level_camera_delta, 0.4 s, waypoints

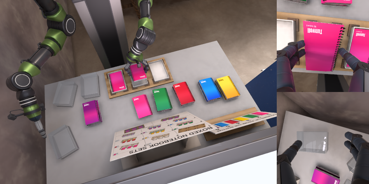R -509 720 154, -19 91 -37, -61 19 77, 102, tips 0 -60 146, 12 59 147, -12 59 146. L -53 804 487, 6 97 -22, -96 0 -26, 78, tips 0 47 145, 12 -48 147, -12 -48 147. Base. Camera 881, -5 91 40, 100 6 0

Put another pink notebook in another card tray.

R500500500500500500501t500500500i500500500m500500500 L500514502501499501485t500487499i500513500m500513500 B500499500
